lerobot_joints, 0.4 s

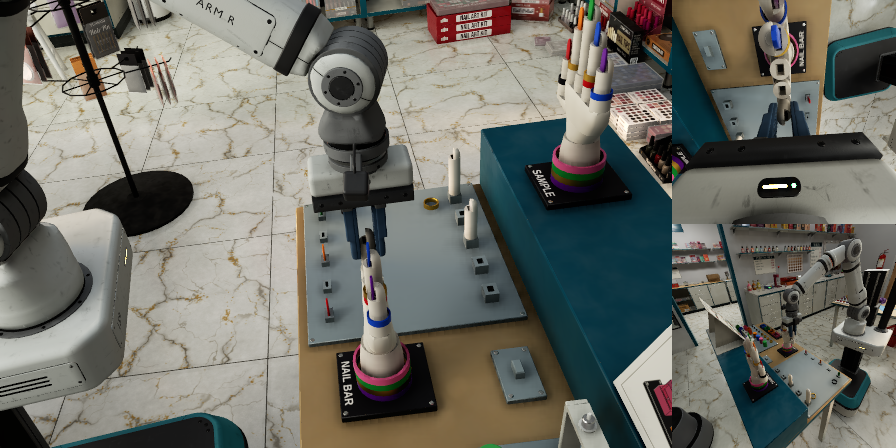R joints 23 21 102 0 56 75, 530 -197 164, 0 0 -100, -99 14 0, 18. Torso joints 421. Camera 430 -781 649, 9 79 -60, 97 -20 -12
{"j1.pos": 22.7, "j2.pos": 21.5, "j3.pos": 102.3, "j4.pos": -0.1, "j5.pos": 56.4, "j6.pos": 75.4, "grip.pos": 16, "t1.pos": 421.4}

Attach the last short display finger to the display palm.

{"j1.pos": 22.6, "j2.pos": 22.4, "j3.pos": 103.0, "j4.pos": -0.1, "j5.pos": 54.7, "j6.pos": 75.4, "grip.pos": 11, "t1.pos": 421.4}
